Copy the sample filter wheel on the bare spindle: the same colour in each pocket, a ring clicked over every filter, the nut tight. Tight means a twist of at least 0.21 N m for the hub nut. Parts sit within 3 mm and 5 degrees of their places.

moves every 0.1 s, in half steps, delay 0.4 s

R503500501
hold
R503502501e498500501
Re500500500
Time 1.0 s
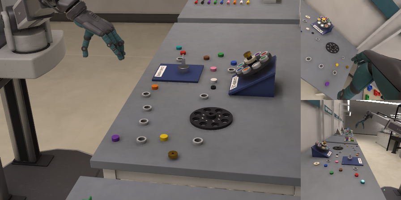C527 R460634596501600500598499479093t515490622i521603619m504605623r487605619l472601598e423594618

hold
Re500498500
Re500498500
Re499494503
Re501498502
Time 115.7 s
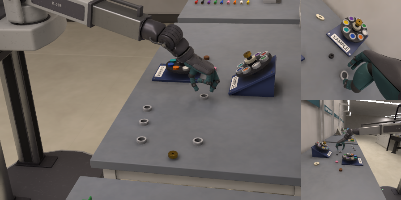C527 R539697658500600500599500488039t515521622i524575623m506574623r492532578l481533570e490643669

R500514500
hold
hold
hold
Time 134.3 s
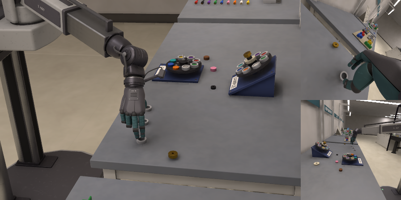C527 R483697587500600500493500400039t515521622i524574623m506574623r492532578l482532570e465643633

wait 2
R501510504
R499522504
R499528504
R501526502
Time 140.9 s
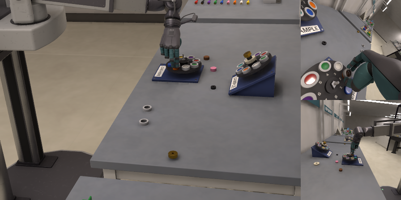C527 R516691703500600500484500401027t515525622i524566623m506567622r492530570l482531563e492637732

hold
hold
R502500499500498500500t500503500i500498500m500499500r500500499
Rt501500500i500501500m500499500r500500501l499500500
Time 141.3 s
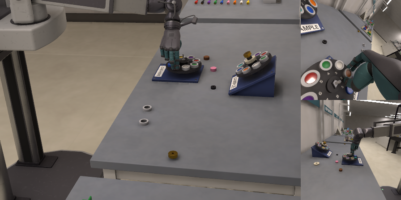C527 R516693703500600500484500401027t515525622i524566623m506567622r492530570l482531563e492639733

R501502497500498500500t500499500m500501500r499500500l500500499
R501502497500498500500i500501500r500500499l501500500
R499500498500498500500t500499500i500501500m500502500r500500499l501500500
R499500498500498500500t500499500m500502500
R501498497500498500500t500496500i500504500m500505500
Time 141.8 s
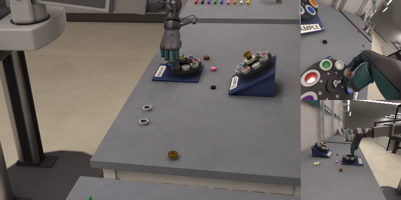C527 R516692703500600500485500401028t515524622i524567623m506567623r492530570l482531563e492639733

R501494497500498500500i500505500r500500502l500500502
R495474487500492500500t500498500i500505500m500504500r500501503l500500504
R489458470500484500500r500500505l500501506
R478464433502466499500r500501504l500501506
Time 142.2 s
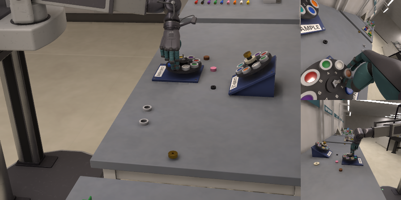C527 R515693703500600500486500401030t515523622i524568623m507569623r491530570l482531562e491639733

R467480401502450499500r500501503
R458490383500440500500r500501502
R457496380498438501500l500501502
R456500378500438500500
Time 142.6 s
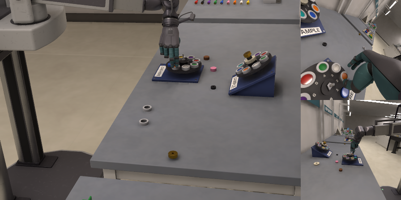C527 R514688700500600500492500400039t515520622i524574623m507574623r492530574l482531566e488634730

R456500378499436498500
R456500378499436498500
R455500376499438498500
R457502375499438498500
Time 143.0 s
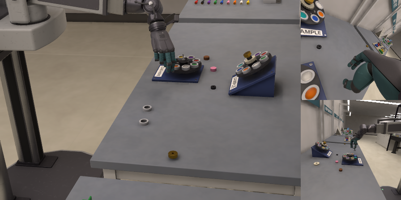C527 R507685678499600501532501405039t515520622i524574623m507574623r492531577l482532569e471632710

R458502377499438498500
R459506381499440498500
R463514392499444498500
R469528409497452499500
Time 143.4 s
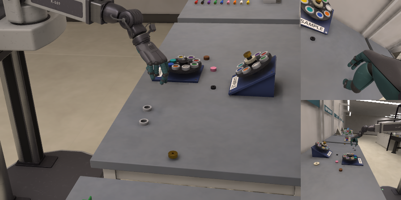C527 R497685653499600501571501430039t515520622i524574623m507574623r492531578l481532570e455631683

R477540430498464501500
R484548457500476500500
R491550476500486500500
R496532489
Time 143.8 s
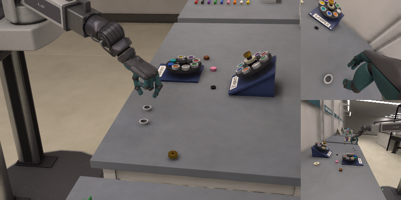C527 R489686628500600501594500467039t515520622i524574623m507574623r492531578l481532570e445633652

R501512497
hold
hold
hold
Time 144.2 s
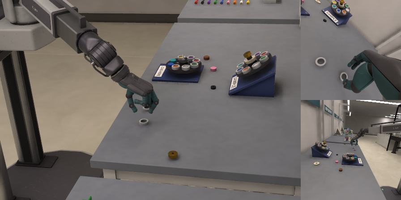C527 R485695617500600500599500486039t515520622i524574623m507574623r492531578l481532570e443641637

hold
R503500501
R503500503
hold
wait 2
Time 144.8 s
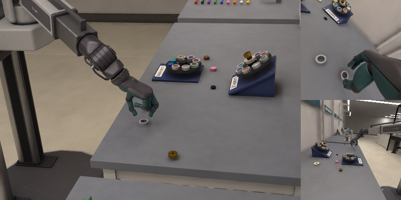C527 R484697617500600500599500486039t515520622i524574623m507574623r492531578l481532570e443642637

R501512497
R501524497
R501528497
R500526500
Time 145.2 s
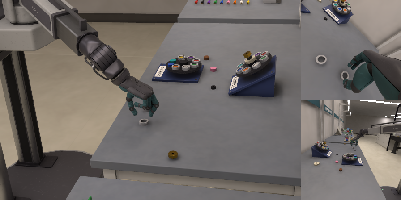C527 R485697617500600500599500486039t515520622i524574623m507574623r492531578l481532570e443642637

R500520500
R502514499
hold
hold
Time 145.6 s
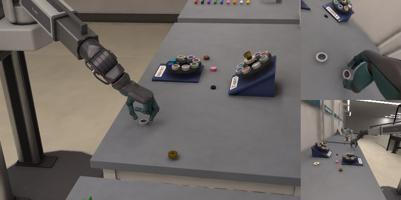C527 R485701617500600500599500486039t515520622i524574623m507574623r492531578l481532570e443646637

R501500502
hold
hold
hold
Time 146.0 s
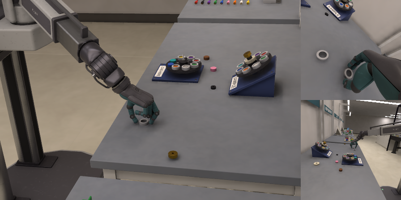C527 R485704617500600500599500486039t515520622i524574623m507574623r492531578l481532570e443648637

Rt500504500i500495500m500497500
Rt500506500i500494500m500496500
Ri500494500m500496500
Rt500505500i500494500m500496500
Rt500505500i500494500m500496501
Rt500500499i500498500m500496501
Rt501504498i499496499m500499499l501500500
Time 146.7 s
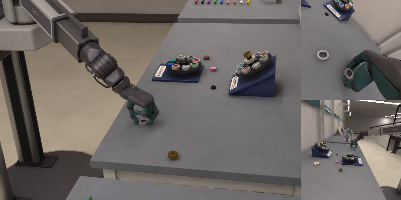C527 R485704617500600500599500486031t515524622i524569623m506571623r492531578l481532570e443648637

Rt501508498i499496499m500498498r500499496l501499497
R502484499m500499498
R502452499m500498499r500499496l501499496
R507424519500488500500i499495499r500499496l502499496
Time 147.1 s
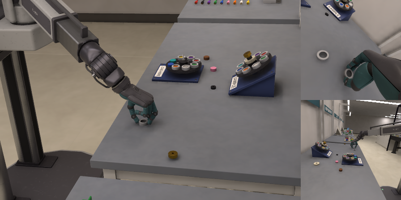C527 R485704617500600500599500486027t515525622i524566623m507568624r492531578l481532570e443648637

R517414553501468502500m500497499r500499496
R527430588501450502500r500499496l501500497
R534460611502438499500r500499496
R537484625502430499500
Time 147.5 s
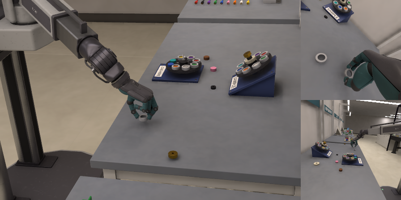C527 R485697617500600500599500487026t515526622i524566623m507569622r492530574l482531566e443645637

R539496631503426501500
R539500631503424501500r500500497l501500499
R538502629504426499500
R539502631504426501500
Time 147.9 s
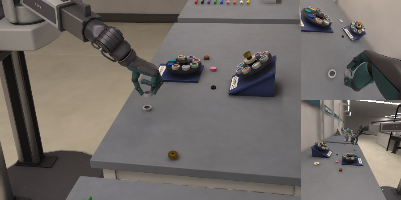C527 R490685636500600499597500524026t515526622i524566623m507569622r492529570l483531562e447632644

R537502631503426501500
R538502629503426501500
R539500631503426501500
R539500631503426501500
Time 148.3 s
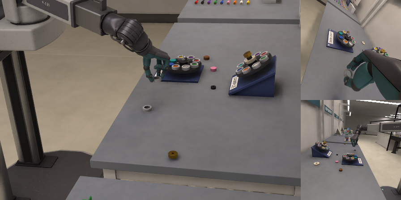C527 R498685664500600499571500571026t515526622i524566623m507569622r492529568l483531561e460632656

R539502631504426501500
R536504623504430501500
R532508612503436501500
R526518590502448499500
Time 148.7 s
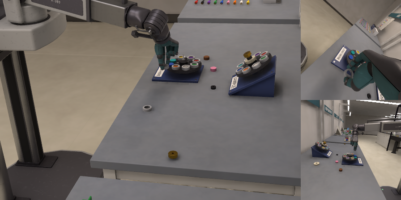C527 R505684691500600499525501597026t515526622i524566623m507569622r492529568l483531561e478632674

R518530562502464499500
R510528535503480501500
hold
hold
